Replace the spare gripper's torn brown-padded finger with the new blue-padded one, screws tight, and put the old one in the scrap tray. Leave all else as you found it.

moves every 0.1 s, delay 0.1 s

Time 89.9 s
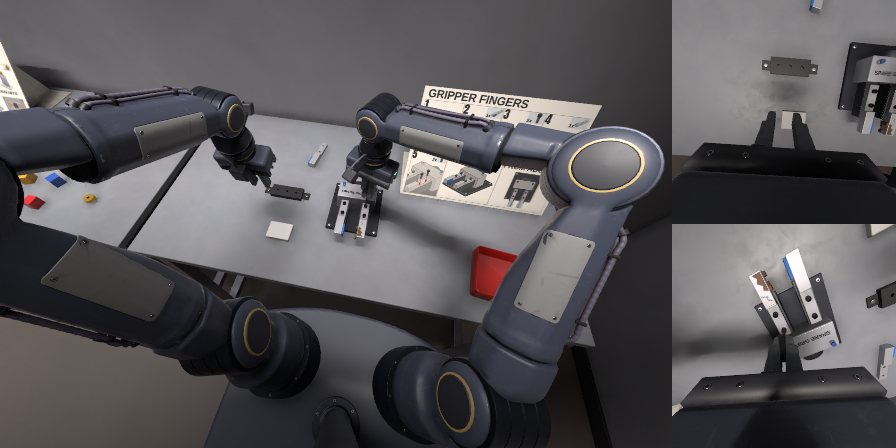C559 R521629353501600501410500544005e580554304 L454617354504598520598500480024e429528274 E513558

R501501499499446500500e510516508
R501497499500466500500
R501493499500487500500
hold
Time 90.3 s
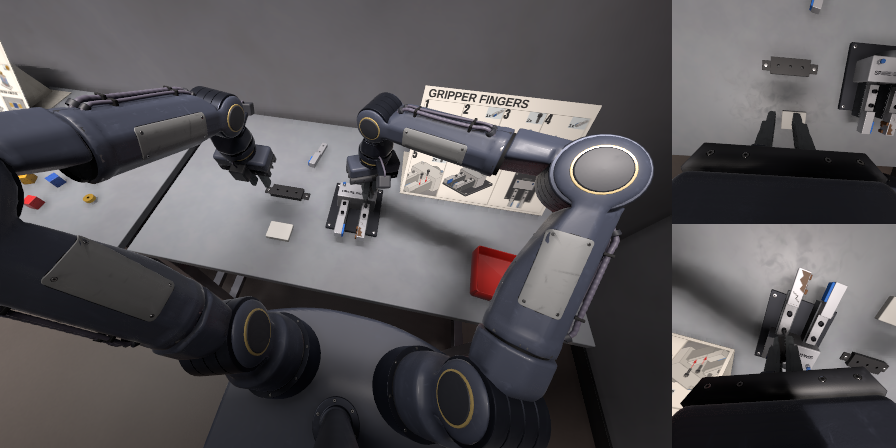C559 R521628353500600500403500476005e583559307 L454617354504598520598500480024e429528274 E513558

hold
hold
R500489498
R502480496500502500500
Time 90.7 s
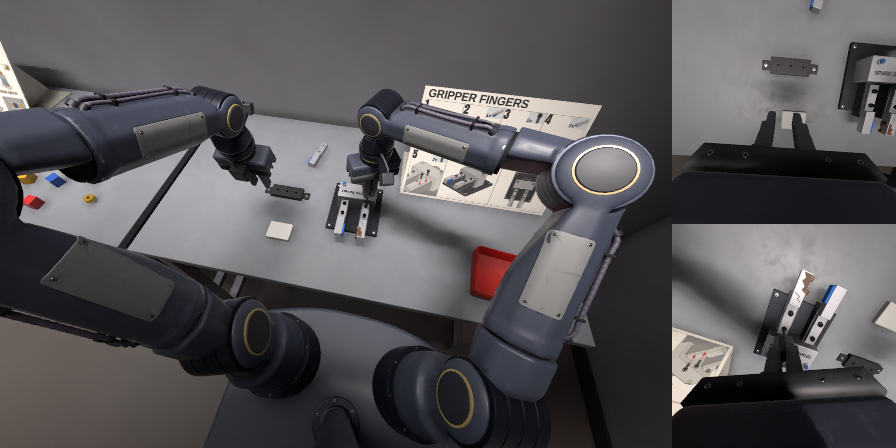C559 R521627353500600500403500474005e583558306 L454617354504598520598500480024e429528274 E513558

R510477486500509500500
R520480475500517500500
R529486464500525500500
R535491456500532500500 L504500498
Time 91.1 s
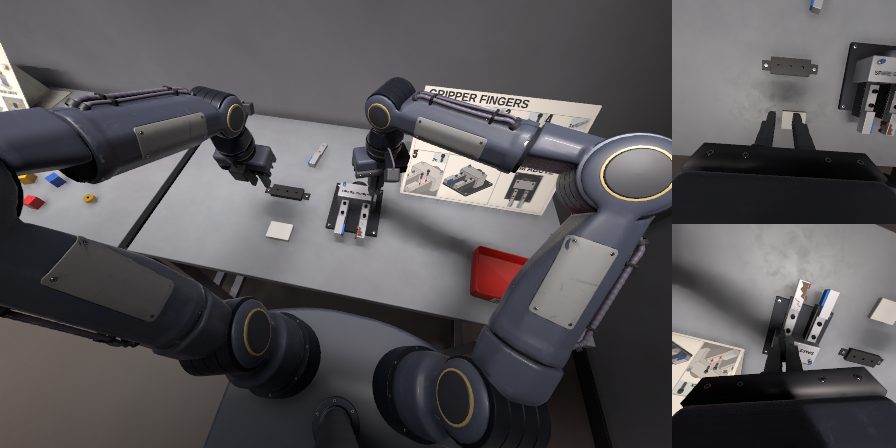C559 R526618346500600501400500491005e589550295 L454617354505598520598500480024e429528274 E513558

R536495453500534500500 L513501497
R537496452500535500500 L524503496
R537496452499534501500 L538505494501499500500
R537496452499534501500 L549508493
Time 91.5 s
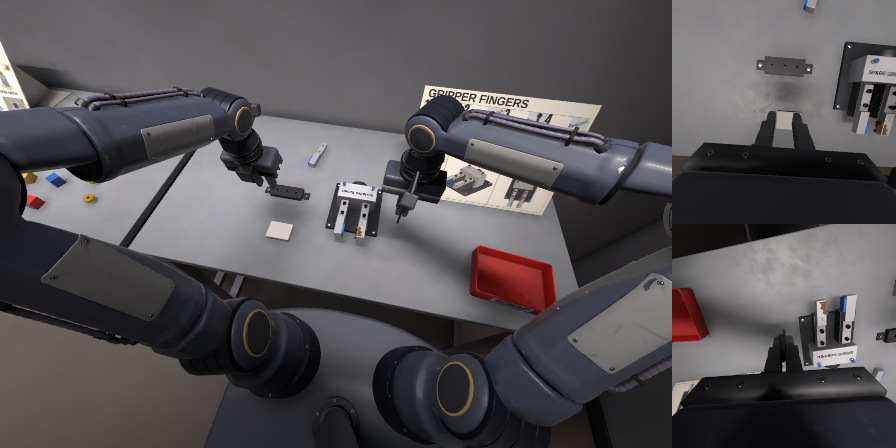C559 R542616327500600501408500540005e596537269 L461618353504598520598500480024e429528277 E513558

R536496453499534500500 L554508492501500500500
R537496452499535500500 L557509492501500500500
R537496452500534500500 L557509492502500499500
R537496452500535499500 L557509492
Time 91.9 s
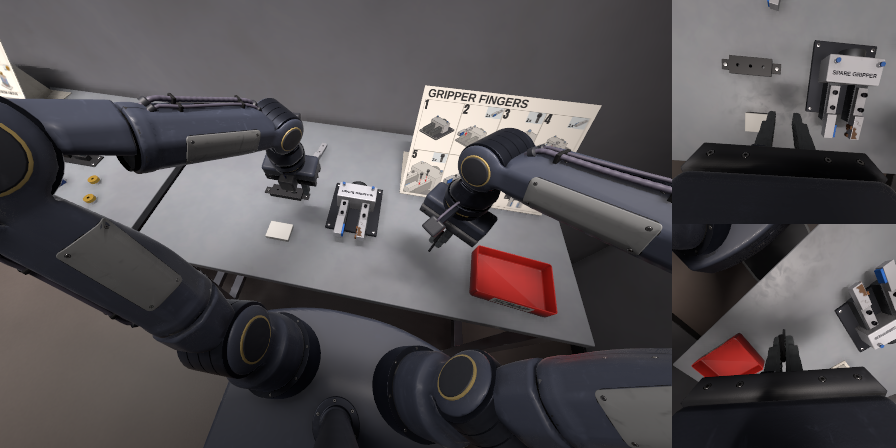C559 R557615308500600501439499579005e583527236 L484622350504598522598501481024e434529290 E513558

R536495453499534499500 L555509492
R536495453499534500500 L553510492501499500500
R537496452500534500500e440506465 L547513493
R536496453500534500500e446508477 L538516494501500499500e527509524
